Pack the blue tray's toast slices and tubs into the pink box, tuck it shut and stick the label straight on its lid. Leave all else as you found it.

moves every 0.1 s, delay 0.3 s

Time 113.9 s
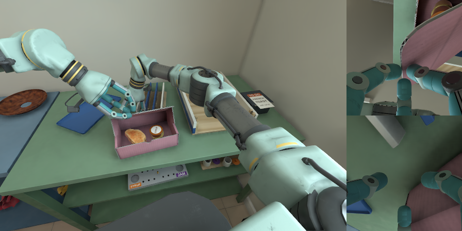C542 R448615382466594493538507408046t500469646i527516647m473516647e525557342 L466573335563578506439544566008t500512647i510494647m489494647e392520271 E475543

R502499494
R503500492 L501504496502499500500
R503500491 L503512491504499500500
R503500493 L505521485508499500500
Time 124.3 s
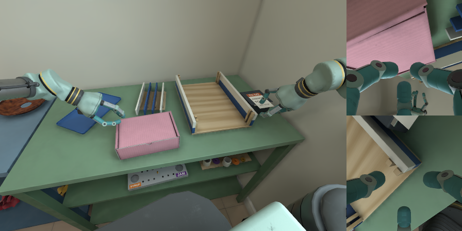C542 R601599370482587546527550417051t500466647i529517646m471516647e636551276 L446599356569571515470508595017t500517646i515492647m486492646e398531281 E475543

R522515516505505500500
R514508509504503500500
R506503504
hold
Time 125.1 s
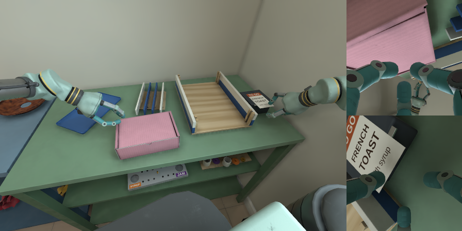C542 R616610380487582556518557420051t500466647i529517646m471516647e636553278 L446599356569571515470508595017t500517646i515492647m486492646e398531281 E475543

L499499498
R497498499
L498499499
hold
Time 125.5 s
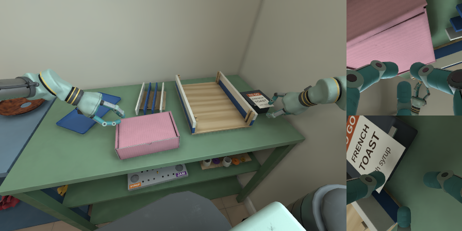C542 R616610380487582556518557420051t500466647i529517646m471516647e636553278 L446599356569571515470509595017t500517646i515492647m486492646e398531281 E475543

hold
hold
R499500503
R498503508
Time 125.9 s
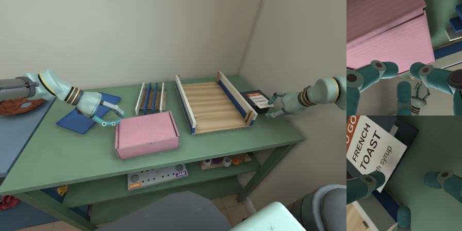C542 R615610380487582556518557420051t500466647i529517646m471516647e636552278 L446599356569571515470509595017t500517646i515492647m486492646e398532281 E475543

R497507515 L500498498
R496508520
R495506521
R495503519
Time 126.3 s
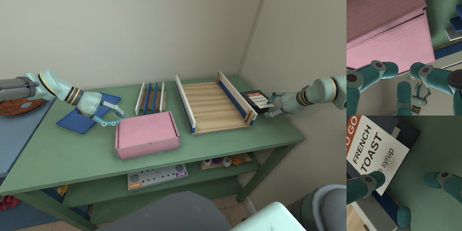C542 R615611383487582556518557420051t500466647i529517646m471516647e635552281 L446599356569571515470508595017t500517646i515492647m486492646e398532281 E475543

R496500515
R497497512t500505500i497498500m504498500
R498496506i496497500m505497500
R499496501t500506500
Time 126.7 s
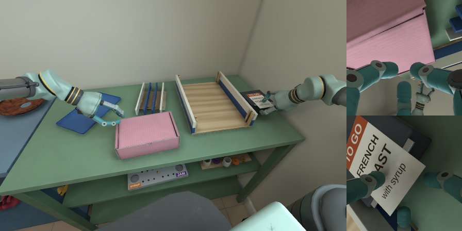C542 R613613391487582556518557420051t500466647i529517646m471516647e632552288 L446599356569571515470509595017t500517646i515492647m486492646e398531281 E475543

R500496498t500506500i496498500m505497500
R500496498t500505500i496498500m505497500
R499496498t500505500i496498500m505497500
R499496498t500505500i496498500m505497500
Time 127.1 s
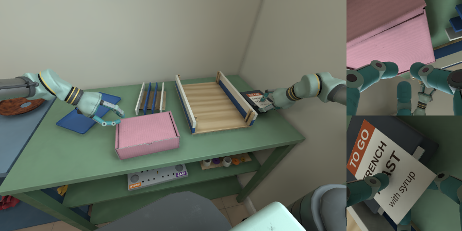C542 R613613393487582556518557420039t500473647i525514646m476513647e632552290 L446599356569571515470509595017t500517646i515492647m486492646e398531281 E475543

R499496498t500505500i496498500m505497500
R500496498t500505500i496498500m505497500
R500495498t500505500i496497500m505497500
Rt500505500i496497500m505497500
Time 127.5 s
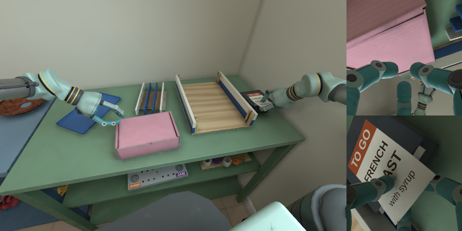C542 R613612393487582556518557420027t500480647i520512647m482510647e632552290 L446599356569571515470509595017t500517646i515492647m486492646e398531281 E475543

R499495499t500505500i496497500m505497500
R499495500t500505500i496498500m505497500
R498494501t500505500i496498500m505497500
R499495501t500506500i495498500m506497500
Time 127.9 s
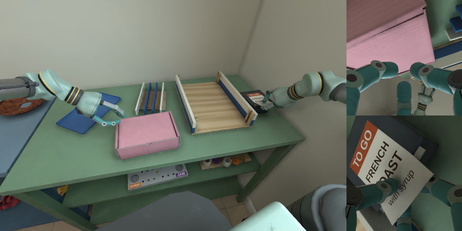C542 R613611392487582556518557420015t500486647i516509647m488507647e632552290 L446599356569571515470509595017t500517646i515492647m486492646e398531281 E475543

R499495501t500500499i495497500m506497499
R499495502t500499499i495497500
Ri495497499m504496498
R498496502i495497500
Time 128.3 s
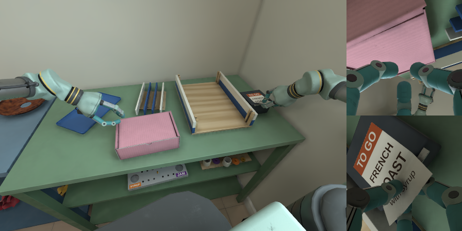C542 R613610393487582556518557420006t500490647i511507647m492506648e632552291 L446599356569571515470509595017t500517646i515492647m486492646e398532281 E475543

R499497500
R499497500t500504498i494497496m507496496
R499494501t500508496i489495492m512493492
R498490503t500511495i486493490m515491490
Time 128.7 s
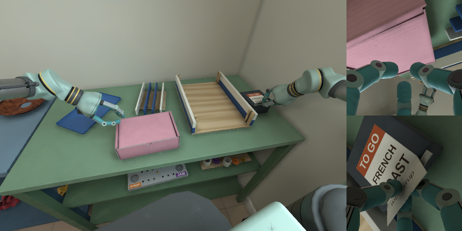C542 R612609394487582556518557420002t500488647i508504648m494503647e631552291 L446599356569571515470509595017t500517646i515492647m486492646e398532281 E475543

R498483506t500510495i487494491
R497478509
R497474511
R496473513m514493491
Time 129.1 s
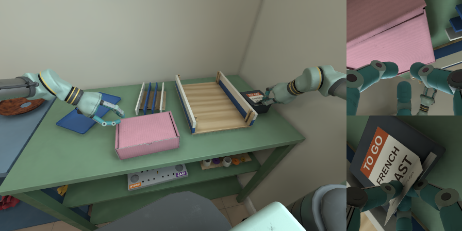C542 R612606396487582556518557420000t500490646i506502646m495502646e631552292 L446599356569571515470509595017t500517646i515492647m486492646e398531281 E475543

R496473512
R496474511
R496473511
R497474511
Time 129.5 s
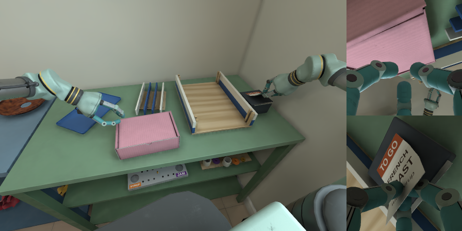C542 R611598400487582556518557420000t500491645i507503646m496502646e628551297 L446599356569571515470509595017t500517646i515492647m486492646e398531281 E475543

R497478509
R498483506
hold
R499495500
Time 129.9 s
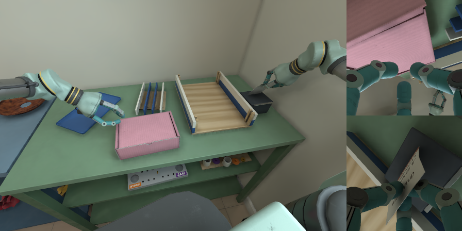C542 R610589405487582556518557420000t500491645i507503646m496502646e626550302 L446599356569571515470508595017t500517646i515492647m486492646e398531281 E475543

hold
hold
hold
R495496497
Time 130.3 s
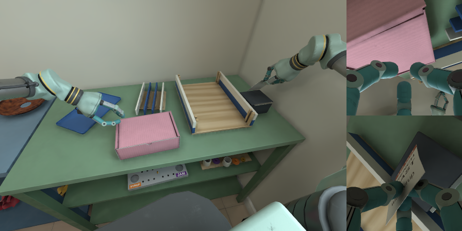C542 R610587406487582556518557420000t500491645i507503646m496502646e625549303 L446599356569571515470509595017t500517646i515492647m486492646e398531281 E475543

R489493495
R479488492501500501500
R470483489502500501500
R458480485502499501500
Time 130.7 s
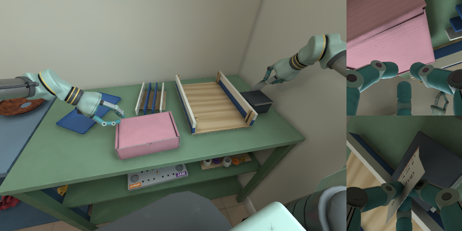C542 R608586405487582556518557420000t500491645i507503646m496502646e625549302 L446599356569571515470509595017t500517646i515492647m486492646e398531281 E475543

R449479482501499501500
R442482481
R439487480
R438491480499499500500e489493515
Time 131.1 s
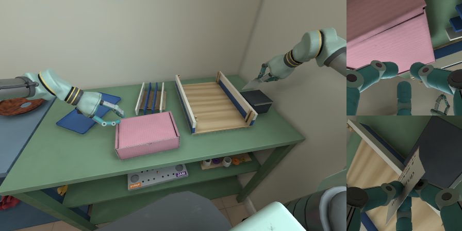C542 R595580401486580558518559422000t500491645i507503646m496502646e626549301 L446599356569571515470509595017t500517646i515492647m486492646e398531281 E475543

R438495479498499500500e486491518
R438495479498499500500
R438497479498500500500
R438496479497500500500
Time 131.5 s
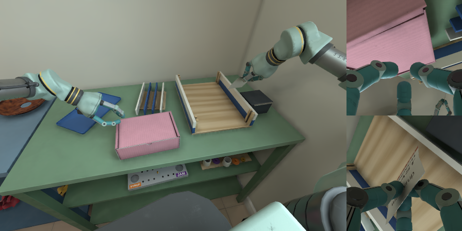C542 R573578394486581557518559421000t500491645i507503646m496502646e623548306 L446599356569571515470509595017t500517646i515492647m486492646e398532281 E475543

R437496480
R437496480497499500500
R437496479
R438497479497499499500e460485533
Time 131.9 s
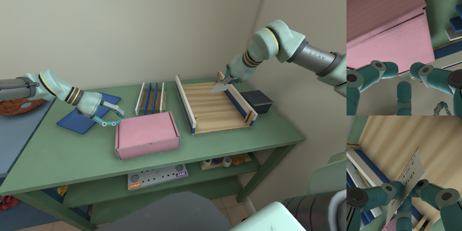C542 R551577387486583554518556419000t500491645i507503646m496502646e615544315 L446599356569571515470509595017t500517646i515492647m486492646e398532281 E475543

R438497479e455484533
R438498479497499499500e452486532
R437501479497500499500e448488531
R438504479496500499500
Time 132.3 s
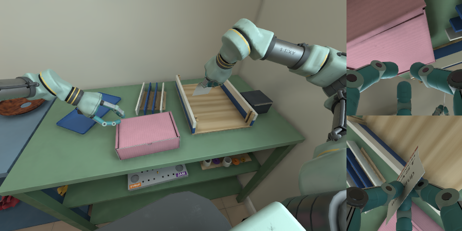C542 R528576380486585552520553418000t500491645i507503646m496502646e602539326 L446599356569571515470509595017t500517646i515492647m486492646e398531281 E475543

R438506480496500499500 L500499498
R438508480496499499500
R438509480496499499500
R439510480496500498500
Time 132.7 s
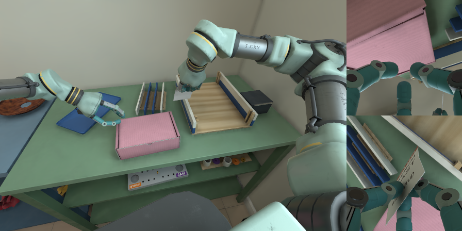C542 R506578372487587548520549416000t500491645i507503646m496502646e583535337 L446599356569571515470509595017t500517646i515492647m486492646e398531281 E475543

R441509480495500498500
R447508482
R456507485497499499500
R470507489498500500500
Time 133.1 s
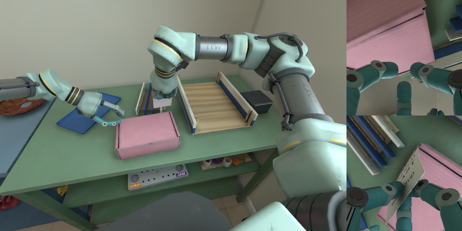C542 R484582365489590543522544413000t500491645i507503646m496502646e561534343 L447599356569571515470509595017t500517646i515492647m486492646e398531281 E475543

R482508492498500500500
R492511492
R498515491
R502517486
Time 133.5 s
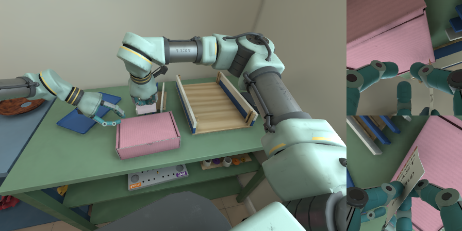C542 R472585361490591540522541412000t500491645i507503646m496502646e548535344 L447599356569571515470509595017t500517646i515492647m486492646e399531281 E475543

R504515482 L501499499
R505514480 L506501500498500499500
R505516480 L514503501496499499500e509514510
R505518482 L524507503492498498500e514522514
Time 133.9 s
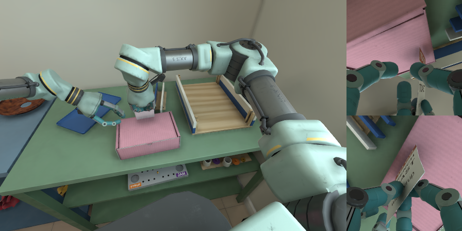C542 R471591357490591540523541412000t500491645i507503646m496502646e547538344 L447599356569571515470508595017t500517646i515492647m486492646e398531281 E475543

R504518484 L532510505490497498500e521524518
R504519486 L536511506488496498500
R503518488 L536511507488496498500
R503517489 L530511505490496498500
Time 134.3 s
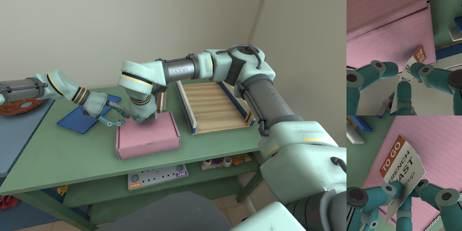C542 R473597351490591540522541412000t500491645i507503646m496502646e547542345 L454602358570570511469517593017t500517646i515492647m486492646e402536285 E475543

R502516490 L522512503493497498500
R501512492 L511511500
R500509494 L504511498
R500504496 L500509498500500500500
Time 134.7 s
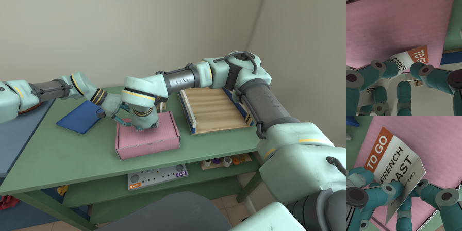C542 R474604347490591539522541411000t500491645i507503646m496502646e546546345 L465606360572570505465530589017t500517646i515492647m486492646e411542290 E475543

L500507498
hold
R500499499 Lt500502501
Li503500501
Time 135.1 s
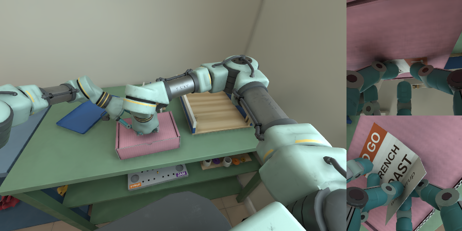C542 R474607346490591540523541412000t500491645i507503646m496502646e546548345 L466609361572569505465531588016t500515646i513491646m486492646e413545292 E475543

Lt500503502
Lt500504502i504501502
Li505501502
Lt500505502
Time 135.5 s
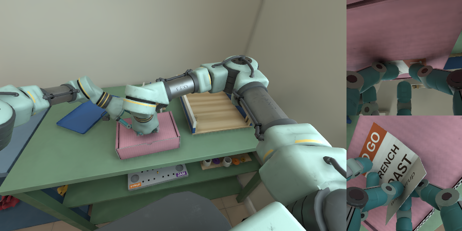C542 R474607346490591539523541411000t500491645i507503646m496502646e546548345 L466609361572569505465531588015t500515645i513491646m486492646e413545292 E475543

R501499499 Lt500505503
Lt500505503i506501502
Lt500506503
Li507501502
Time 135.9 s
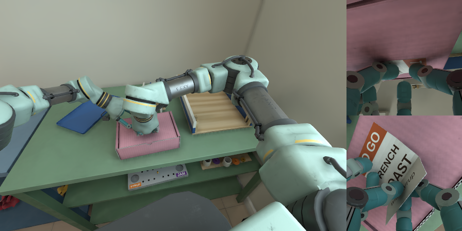C542 R474607346490591539523541411000t500491645i507503646m496502646e546548345 L466609361572569505465531588015t500515646i513491646m486492646e413545292 E475543

hold
Lt500507502
Lt500507503i508500502
Rt500504498i493497496m507496496 Lt500508503
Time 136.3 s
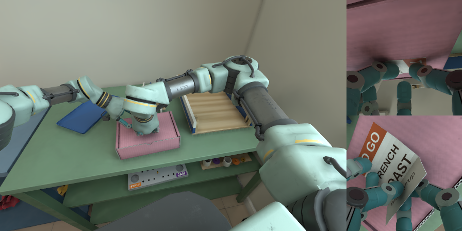C542 R474607346490591539523541412000t500491645i507503646m496502646e546548345 L466609361572569505465531588015t500515646i513492646m486492646e413545292 E475543

Rt500501500i499500500m501500500
Rt500499500i501501500m499501500 Lt500508503i509500502
Rt500497500i502501500m498501500 Li509500503
Rt500497499i503501499m497501499 Lt500509503i509499503
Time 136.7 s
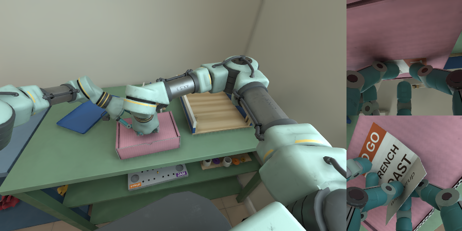C542 R474607346490591539523541411000t500490646i507503646m495502647e546548346 L466609361572569505465531588016t500516646i513492646m486492646e413545292 E475543

hold
Rt500500499m497501500
Rt500502500m497501501 Lt500509503i510498503
Rm497502501
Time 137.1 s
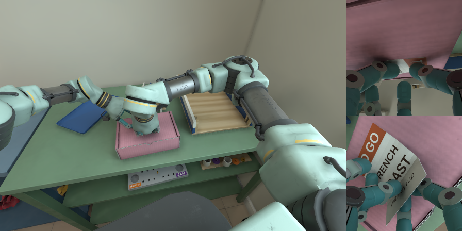C542 R474607346490591539522541411005t500487645i510505646m494503646e546548346 L466609361572569505465531588016t500516646i513493646m486492646e413545292 E475543

hold
Rm496501501
Li510497504
R500499498 Lt500509503i511497504
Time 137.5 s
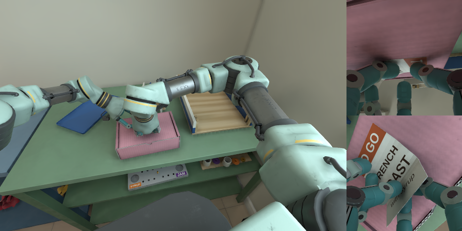C542 R474607346490591539522541411005t500489645i511505646m493505646e546548346 L466609361572569505465531588016t500517646i514493646m486492646e413545292 E475543

R500499496
R501500493m498500501
R502500490m499500501 Li511497504
R503501487
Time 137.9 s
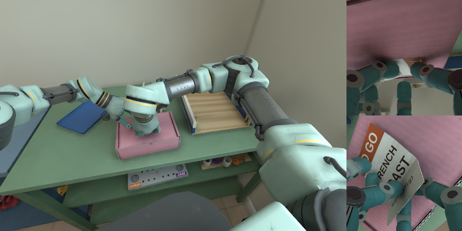C542 R474607346490591539522541411007t500489645i511505646m490505646e546548345 L466609361572569505465531588017t500517646i514492646m486492646e413545292 E475543

R504501485m501499500 Lt500508503i511497503
R504501483m502499499 Li510497503
R504500481m503499499 Lt500507503
R504500479m502499499
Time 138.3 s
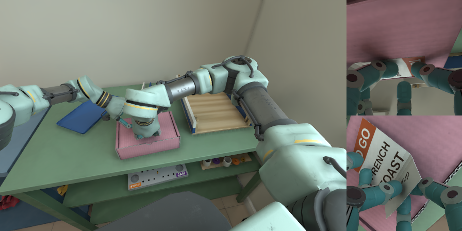C542 R475608342490591540522541412008t500488646i511505646m489506648e546548346 L466609361572569505465531588018t500518647i515492647m486492646e413545292 E475543

R503500478t500499500i500501500m497502499
R502500477t500493501i505504501m492505500
R500501477
R499501479i505503501e485494498 Lt500506503
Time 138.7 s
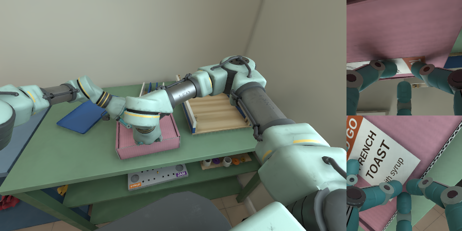C542 R477608335490591540522541412006t500488645i511505646m491505646e544548346 L466609361572569505465531588019t500518647i516491647m486492646e413545292 E475543

R499501483e487491498 Li509499502
R500500488t500499500i501501500e492492499 Lt500506502i508499502
hold
hold
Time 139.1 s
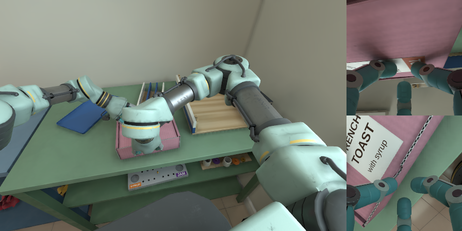C542 R477608328490591540522541412021t500482646i516509647m484509647e539546345 L466608361572569505465531588019t500517647i516490647m486492646e413544292 E475543

Li507500502
Lt500505502
hold
R499500500
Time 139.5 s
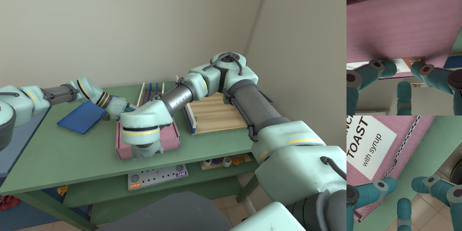C542 R477609326490591540523541412022t500481646i516509647m484509647e537546345 L466609361572569505465531588019t500518647i516490647m486492646e413545292 E475543

R498503500 L500505497i506501502
R496508500 L500504497
R494513500 L500503497t500504501
R493514501 L500502494
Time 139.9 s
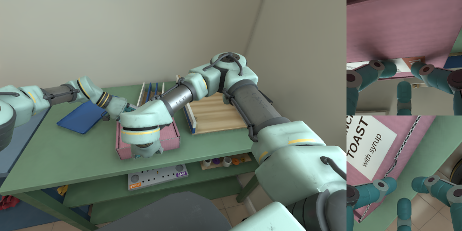C542 R477610326490591539523541411022t500481646i516509647m484509647e537546345 L466609361572569505465531588019t500518647i516490647m486492646e413545292 E475543

R494511500e496506500 L502502488i505501502
R496507500e496501499 L503502481t500503501i505501502
L505502475t500501501
L506503471t500500501
